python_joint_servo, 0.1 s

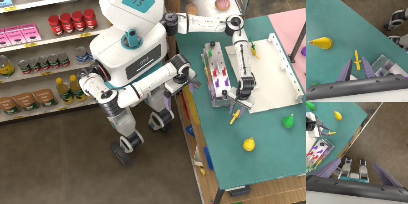R joints 122 10 -89 90 -59 96 -99, 373 14 367, 0 0 -100, 0 -100 0, 128. L joints 87 51 -101 87 93 -73 141, 506 286 76, 0 -9 -100, -97 -26 2, 38. Torso joints 376. Base. Camera 964 -540 1728, -42 29 -86, 64 76 -6
right.servo_j([2.127, 0.182, -1.559, 1.570, -1.021, 1.676, -1.720])
right.gripper.move(0.128)
left.servo_j([1.516, 0.882, -1.767, 1.524, 1.618, -1.279, 2.462])
left.gripper.move(0.038)
torso.move(0.376)
base.move(0.000, 0.000, 0.000)

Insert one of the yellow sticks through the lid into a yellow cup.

left.servo_j([1.421, 1.116, -1.634, 1.530, 1.870, -1.147, 2.148])
